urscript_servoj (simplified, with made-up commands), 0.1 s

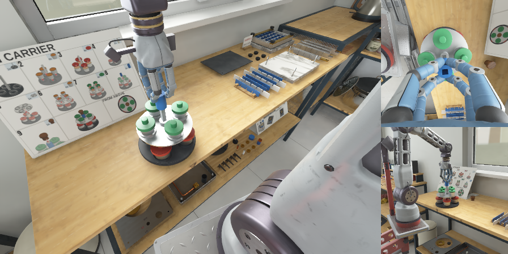R joints -15 -3 122 0 61 5, 658 94 201, 0 0 -100, 99 16 0, 1, tips 20 -6 146, 18 11 146, -18 9 145, -18 -6 145. Torso joints 352. Base. Camera 304 159 462, 62 -26 -74, -39 -92 0
servoj([-0.2590, -0.0502, 2.1214, -0.0004, 1.0689, 0.0947])
rq_move(253)
set_thumb([0.020, -0.006, 0.146])
set_index([0.018, 0.011, 0.146])
set_middle([-0.018, 0.009, 0.145])
set_ring([-0.018, -0.006, 0.145])
set_torso([0.352])
set_base([0.000, 0.000, 0.0000])

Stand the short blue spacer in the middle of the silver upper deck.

servoj([-0.2589, -0.0370, 2.1426, -0.0002, 1.0348, 0.0946])
rq_move(255)
set_thumb([0.019, 0.001, 0.142])
set_index([0.018, -0.002, 0.141])
set_middle([-0.018, -0.002, 0.141])
set_ring([-0.018, 0.005, 0.140])
set_base([0.000, 0.000, 0.0001])
